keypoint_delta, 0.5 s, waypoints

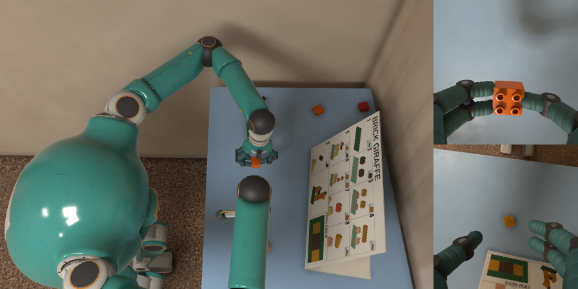R 64 1037 361, 0 100 0, -14 0 99, 55, tips 0 -37 145, 12 35 146, -12 35 146. L 102 1172 632, -2 100 0, 100 2 0, 25, tips 0 24 129, 12 -18 131, -12 -19 130. Base. Camera 1253, -2 86 51, 100 2 0

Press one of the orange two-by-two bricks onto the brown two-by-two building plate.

R547605510510501498491500504t500499500i500500500m500500500 L513480615484500502513500501t500481490i500516493m500515493
